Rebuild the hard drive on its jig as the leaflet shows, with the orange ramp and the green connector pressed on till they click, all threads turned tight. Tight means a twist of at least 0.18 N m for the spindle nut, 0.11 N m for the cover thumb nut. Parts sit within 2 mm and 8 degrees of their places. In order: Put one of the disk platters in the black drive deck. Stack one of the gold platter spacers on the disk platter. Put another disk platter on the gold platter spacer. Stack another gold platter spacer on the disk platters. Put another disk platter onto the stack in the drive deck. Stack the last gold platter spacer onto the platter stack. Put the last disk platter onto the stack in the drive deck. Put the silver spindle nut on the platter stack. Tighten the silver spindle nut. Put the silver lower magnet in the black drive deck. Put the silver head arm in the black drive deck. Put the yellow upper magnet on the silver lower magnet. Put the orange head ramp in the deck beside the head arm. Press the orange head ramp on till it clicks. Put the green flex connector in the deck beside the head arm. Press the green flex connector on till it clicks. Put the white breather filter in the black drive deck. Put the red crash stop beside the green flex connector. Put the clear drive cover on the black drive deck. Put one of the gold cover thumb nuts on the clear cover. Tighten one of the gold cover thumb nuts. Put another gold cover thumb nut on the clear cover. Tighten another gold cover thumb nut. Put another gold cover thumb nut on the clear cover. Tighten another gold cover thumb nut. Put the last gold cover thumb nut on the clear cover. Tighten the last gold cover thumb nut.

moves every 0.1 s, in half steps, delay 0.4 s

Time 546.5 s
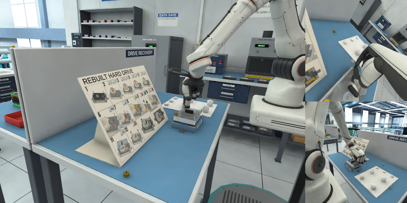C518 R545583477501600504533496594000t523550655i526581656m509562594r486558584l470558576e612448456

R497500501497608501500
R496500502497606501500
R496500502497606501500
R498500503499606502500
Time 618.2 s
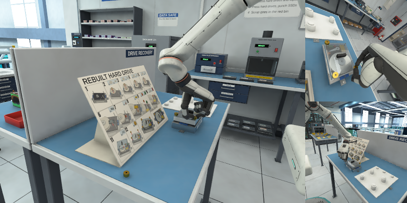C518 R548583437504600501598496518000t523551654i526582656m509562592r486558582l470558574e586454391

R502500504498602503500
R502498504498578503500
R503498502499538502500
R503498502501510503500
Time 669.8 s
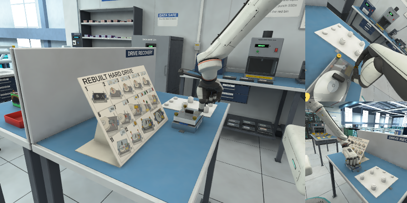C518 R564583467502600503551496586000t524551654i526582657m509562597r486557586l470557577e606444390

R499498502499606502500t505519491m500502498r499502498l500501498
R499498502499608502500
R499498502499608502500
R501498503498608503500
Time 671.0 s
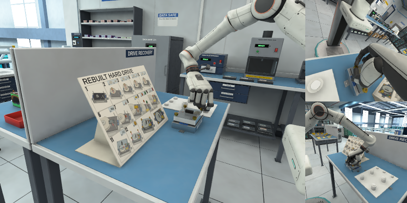C518 R562583467502600497520496402000t523551654i529582657m509564590r486560580l469559572e598469425

hold
hold
R503498499500496500500t504513494i499486493
R503498499500490500500t501504498i499496498
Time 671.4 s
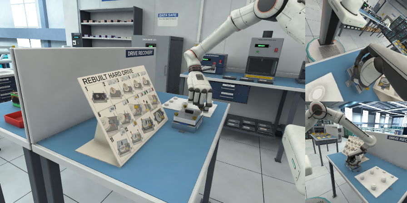C518 R562583467501600496511496401000t524551654i529582657m509564589r486561579l469559572e600468426

R501498498500480500500t500499500i501500500
R501498498500464500500t499499500i502501500
R501498498501436498500t500498500i501501500
R502498497501412498500t500498500i501501499
R500500496501400498500t500497500i501502499
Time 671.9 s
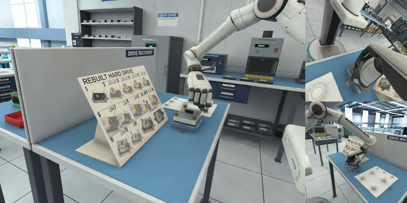C518 R562583467501600496516496401002t524550654i527583657m509564589r486561579l469559572e599469425

R502498497501400498500
R503498495501398498500t500499500i500502500m500500501r500500501l500500501
R503496495502398497500i497501500m500499507r500499502l500499502
R502496497502398497500m500497510r500497509l501497507
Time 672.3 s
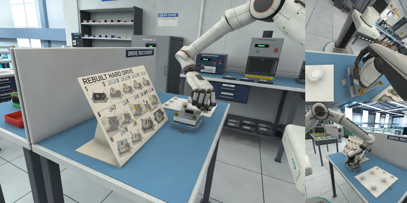C518 R562583467502600497556497417005t524548654i529585658m509564589r486561579l469559572e594469422

R504498498503398499500m500498511r500498506l502496507
R504498498503398499500t500499500i498500500m500500508r500496506l501498507
R504496498503398499500m500501506r500498505l501499505
R503496499503398499500l500501504
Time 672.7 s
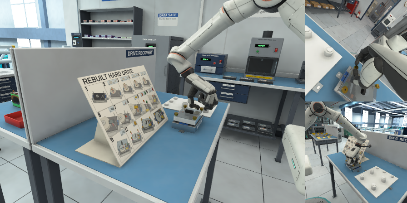C518 R563583467503600499598497478007t524546654i529587657m509563591r486560580l468559573e590462410

R504498500503398499500m500500502r500500503l501500503
R503498499503400499500r500501502l500500502
R504498498502406501500m500500501r500501502
R503498495502442501500
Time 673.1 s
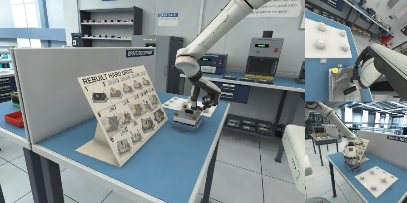C518 R563583467503600501580497561007t524546654i525587657m509562604r486556590l470555582e600447394

hold
hold
hold
hold
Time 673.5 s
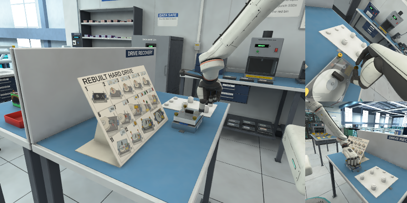C518 R563583468502600503527497596008t524545654i525587657m509562605r486557593l470555585e610441389

Rt500505500i500495500
hold
Ri500495500
Rt501501499i501496498
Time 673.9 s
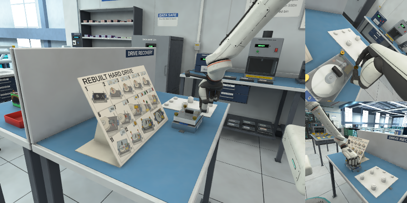C518 R563583467501600504518496598008t524545654i525587657m509562605r486557593l469555585e612440388

Rt501509496i502490494m500500497r500501497l501501497
Rt502516492i503483490m500500495r500500496l501501496
R500498500500524500500t502518491i503482489r500500496
R500496500499568502500t503518492i504482491m500500495r500500496l501501496
R499496497500598500500t503518491m500500496r500500496
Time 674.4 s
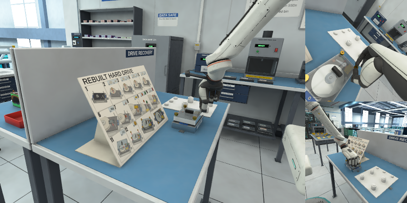C518 R563583467501600504518496598003t524549654i525584657m509562605r486557593l469555585e612440387

R498498496498606499500m500500496r500501496l501501497
R497498498497606501500m500500496r500501496l500501497
R496500500497608501500i499483490m500500496r499501496l500501497
R496500502498608499500t505518490m500500496r499501496l500501497
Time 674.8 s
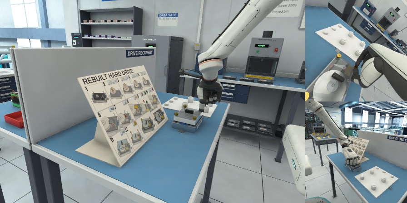C518 R564583467501600503550497587000t524550654i527581656m509562599r486557588l470557579e608442389

R497500501497610501500t505518491m500501496r499501497l500501497
R498500499499608502500
R499500502499608502500m500502498r500502498l500501498
R499500502499608502500
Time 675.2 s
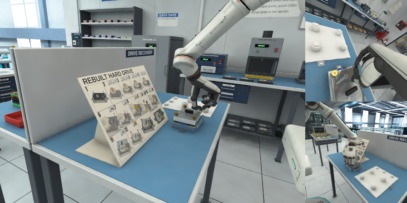C518 R563583467504600501599496514000t523550654i526582656m509562593r486558582l470558575e592456404

R501500503499606502500
R501500503499606502500
R501500503498608503500
R502500504498584503500
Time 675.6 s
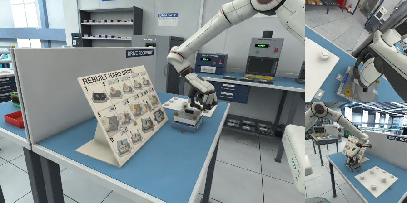C518 R563583466504600499584496445001t524550654i526582656m509564590r486560580l469560573e590465414

R503500502499540502500
R503500499501510503500
hold
hold
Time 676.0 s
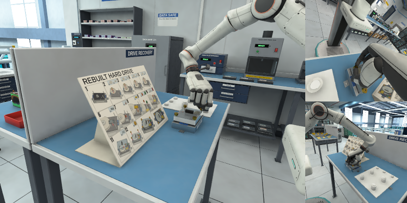C518 R562583467502600496515496401001t524550654i526582656m509564589r486560579l469560572e599469425

hold
R503500499500496500500t502510496i502491496
R503500499500490500500t500499500i500499500
R503500499500478500500i500501500
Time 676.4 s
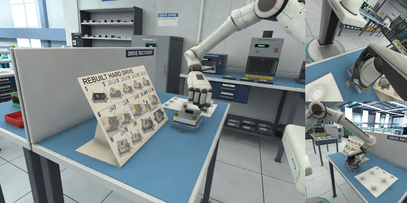C518 R562583467501600496510496401001t524550654i526582656m509564589r486560579l469560572e600468425

R503500499500464500500t500498500i500501500
R501500498500436500500t500498500i500502500
R502500497501412498500t500497500
R500498496501400498500t500497500i500502499
R502496497501398498500t500499500
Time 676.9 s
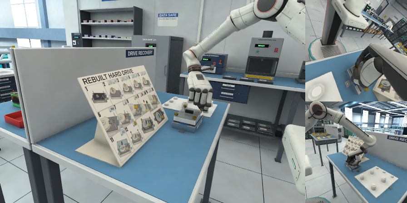C518 R562583467501600496518496402004t524549654i525583657m509564589r486560579l469560572e599469425

R502496497501396498500m500499504r500499502l500499502
R502498497502400497500m500498509r500496505l501497507
R504498498504400498500m500497511r500498509l500498505
R504496498503400499500m500499510r500499505l501498507
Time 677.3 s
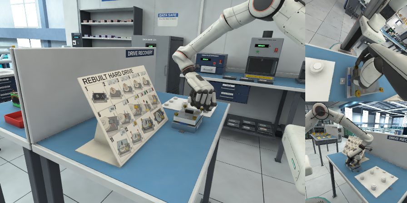C518 R562583467502600497577497436008t524546654i525586656m509564590r486560579l469560572e591466417

R504496498501398498500t501500500m500500503r500500503l500500504
R503496499501396498500m500500503r500500503
R503496499503398499500m500500503l500500502
R503496499504398500500r500500503
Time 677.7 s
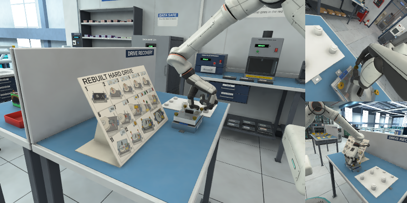C518 R563583467503600499600497497007t524546654i525587656m509562598r486557585l469557578e591459407

R503496499502398501500r500500503l501499502
R503498499502406501500r500500503
R504498498502442501500
R503498495l501499501
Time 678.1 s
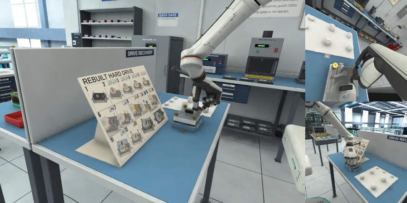C518 R564583467503600502567497574007t525546654i525587656m509561604r486557590l469557582e603445392

Rr500500501
R501498498502500501500
hold
hold
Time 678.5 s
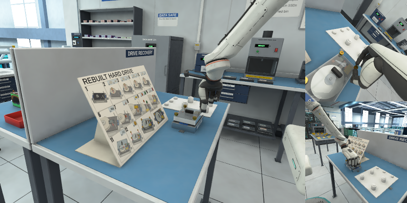C518 R564583467502600502520497598007t525546654i525587656m509561605r486557593l470556584e612441388

R500500500
hold
hold
hold
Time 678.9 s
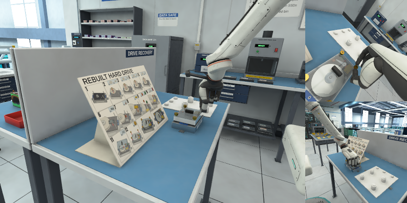C518 R564583467501600503518497598007t525546654i525587656m509561605r486557594l470555585e612440387

Rt500505500i500496500
hold
Ri500495500
Rt500501499i500497499
Rt501509496i502490495m500501497r500501497l500501497
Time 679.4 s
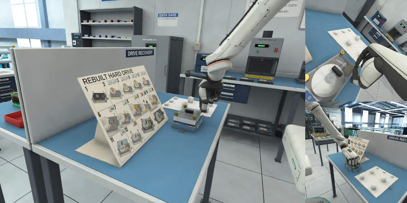C518 R564583467501600503518496598007t525546654i525587656m509561605r486557594l470555585e612440387

Rt502516492i503484491m500499495r500500496l501500496
R503498499500524500500t502518491i503483490m500500495r500500496l501501496
R502498501500568500500t502518491i503482490m500500495r500500496l501501496
R498498499500598500500m500500495r499500496l501501496
R498498499500606500500m500500496r499500496
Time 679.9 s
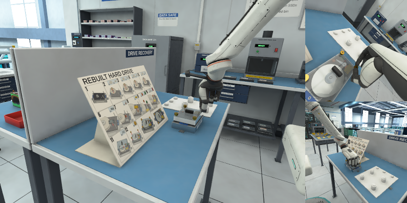C518 R564583467501600503518497598001t525550654i526583656m509562602r486557591l470556582e612440388

R498500499497608501500m500500496r500501496l500500497
R498500499497608501500t502519491m500500496r500501496l500500497
R497500501498606499500m500500496r500501496l500501497
R499500502498608499500m500501497r499501497l500501497
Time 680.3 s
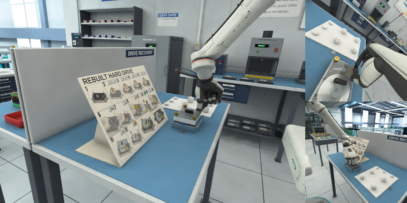C518 R564583467502600503566496575000t525550654i526582656m509561597r486557587l471557578e604445391

R499500502499608502500
R499500502499608502500i504482490m500502498r500502498l500501498
R501500503499608502500
R501500503499608502500
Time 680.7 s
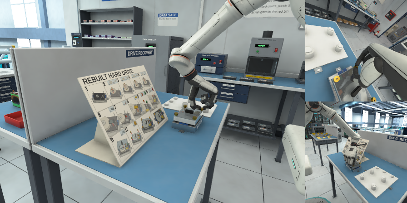C518 R563583466505600501600495504000t525551654i525583656m509561592r486558582l470558574e592457404

R502500504501608503500t501518491r499502499l500501500
R505500503500606504500
R505500503498584503500
R504500500499540502500
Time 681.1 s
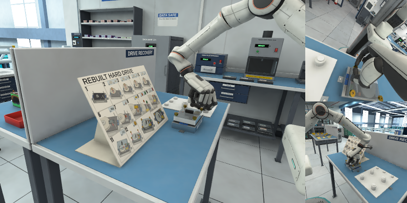C518 R562583466504600498571496429001t525551654i528583656m509564589r486560580l469559572e591468418

R503500499501510503500
Rt505518491
hold
hold
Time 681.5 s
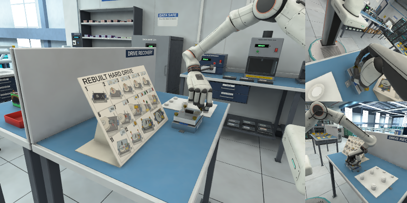C518 R562583467502600496511496401001t523551654i529583657m509564589r485561579l468560572e600469426

R504500498502496501500t502509496i500490495
R504500498500490500500t499500500i500499500
R504500498500478500500t499499500i500501500
R502500497500464500500t499499500i500502500
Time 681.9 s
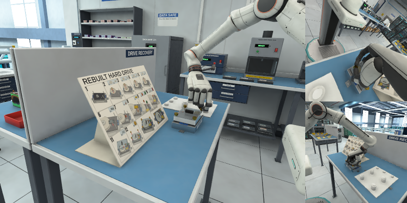C518 R562583467501600496510496401001t524551654i529583657m509564589r485561579l468560572e600468426

R502500497503438499500t500498500i500502500
R500500496501412498500t500497500i500503500
R500498496501398498500
R502498497501400498500
